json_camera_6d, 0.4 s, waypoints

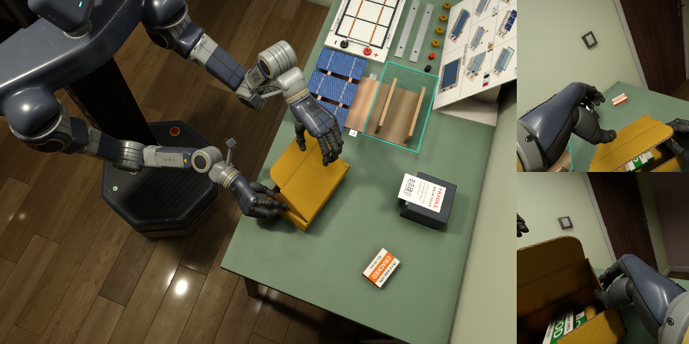R 59 84 1131, 93 25 27, 3 69 -73, 6, tips 16 34 124, 21 58 128, 5 52 123, -13 48 122, -28 49 109. L 136 -45 1015, 14 71 69, -67 -45 59, 62, tips 15 -8 125, 21 -85 125, 4 -85 125, -12 -85 122, -27 -88 109. Base. Camera 1967, -1 -38 -93
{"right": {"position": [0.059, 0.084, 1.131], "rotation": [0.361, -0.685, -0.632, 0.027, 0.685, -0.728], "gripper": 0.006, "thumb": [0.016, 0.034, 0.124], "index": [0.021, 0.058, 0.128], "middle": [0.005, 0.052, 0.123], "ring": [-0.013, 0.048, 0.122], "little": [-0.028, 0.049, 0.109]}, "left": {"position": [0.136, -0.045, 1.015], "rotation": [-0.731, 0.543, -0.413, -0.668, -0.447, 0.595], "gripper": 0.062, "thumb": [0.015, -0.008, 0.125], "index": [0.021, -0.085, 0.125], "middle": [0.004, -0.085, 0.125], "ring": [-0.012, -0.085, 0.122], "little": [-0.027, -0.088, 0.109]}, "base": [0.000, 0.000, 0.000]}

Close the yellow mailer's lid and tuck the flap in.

{"right": {"position": [0.062, 0.089, 1.144], "rotation": [0.384, -0.680, -0.624, 0.050, 0.690, -0.722], "gripper": 0.000, "thumb": [0.013, 0.045, 0.121], "index": [0.020, 0.045, 0.124], "middle": [0.004, 0.051, 0.123], "ring": [-0.013, 0.048, 0.122], "little": [-0.027, 0.049, 0.109]}, "left": {"position": [0.119, -0.048, 1.042], "rotation": [-0.729, 0.542, -0.417, -0.670, -0.443, 0.595], "gripper": 0.062, "thumb": [0.015, -0.008, 0.125], "index": [0.021, -0.085, 0.125], "middle": [0.004, -0.086, 0.125], "ring": [-0.012, -0.086, 0.122], "little": [-0.027, -0.088, 0.109]}, "base": [0.000, 0.000, 0.000]}
